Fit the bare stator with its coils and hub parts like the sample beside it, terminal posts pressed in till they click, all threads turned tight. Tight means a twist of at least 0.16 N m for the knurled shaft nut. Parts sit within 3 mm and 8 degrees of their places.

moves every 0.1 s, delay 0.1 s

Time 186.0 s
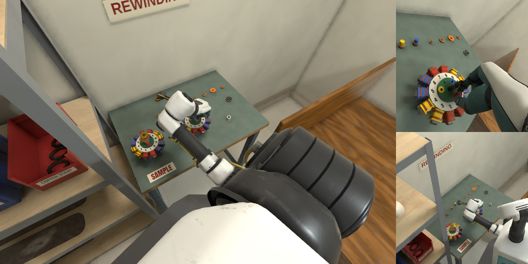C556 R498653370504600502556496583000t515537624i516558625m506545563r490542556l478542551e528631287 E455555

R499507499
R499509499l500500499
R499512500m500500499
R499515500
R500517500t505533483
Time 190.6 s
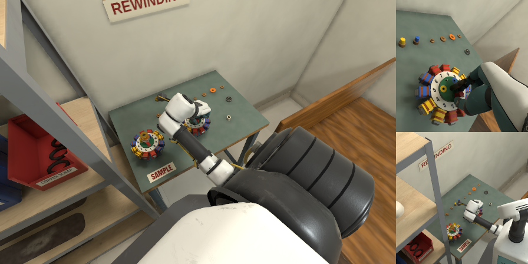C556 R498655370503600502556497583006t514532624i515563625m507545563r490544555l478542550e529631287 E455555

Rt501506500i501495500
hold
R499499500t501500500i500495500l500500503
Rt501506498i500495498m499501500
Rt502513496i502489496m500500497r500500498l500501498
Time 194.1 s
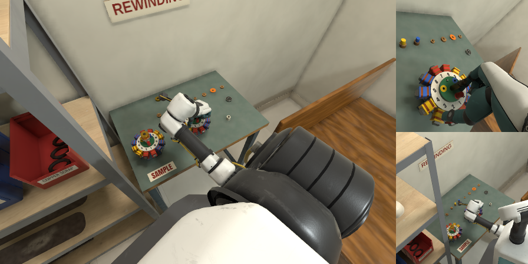C555 R499656373502600503556496583038t526501624i515564625m507544574r490540566l479540559e530631290 E455555

Rt491525501i498517503
Rt495514500i497518503
R500518499t496507500i497519503
hold
Ri497521502
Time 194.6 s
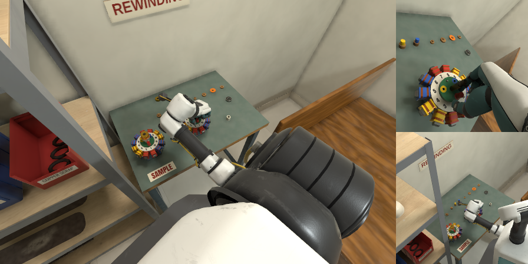C556 R498656373502600504556495583011t515527625i515563626m507544574r490540566l478539559e529631289 E455555

Ri497522501
hold
Ri497522501
Ri497522502
R501517500i497523502
R501512500496500502500
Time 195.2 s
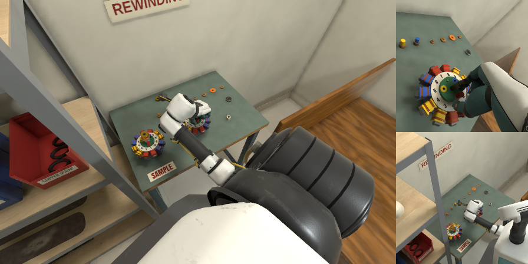C556 R498656373502600504556496583011t514528625i515564625m507544574r490540566l478539559e529631289 E455555

R501506499
R501501499496499502500i497523502
R501495499
R500488498i499510500
R499481498t501507499i502508499
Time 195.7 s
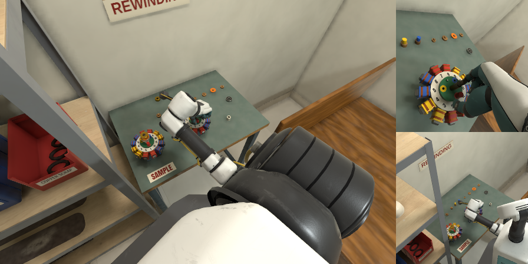C556 R498654370500600500555500583023t514528625i512587627m507544574r490540566l478539559e530630288 E455555

R498485498i503509499
R499494498t500505500i502506499
Rt500502500
Rt500502500
Rt500503500i500498499
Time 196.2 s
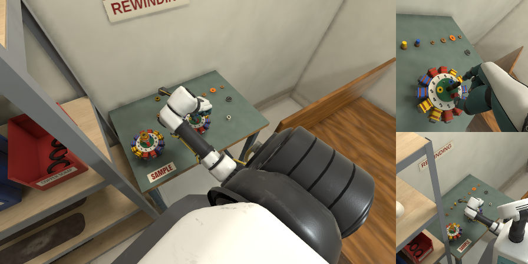C556 R498650370500600500555501583020t515534624i515594626m507544574r490540566l478539559e530630289 E455555

hold
R499499499i500498499
Rt500503500i500495500
Ri500494500
Rt500503500i500494500
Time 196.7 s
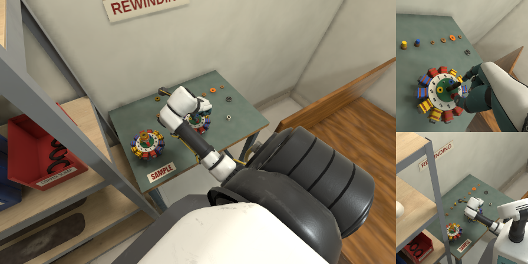C556 R498650370500600500555501583014t515538624i515589625m507544574r490540566l478539559e530630289 E455555

Rt500503500i500495500
Ri500494500
Rt500503500i500494500
Ri500495500
Ri500495500
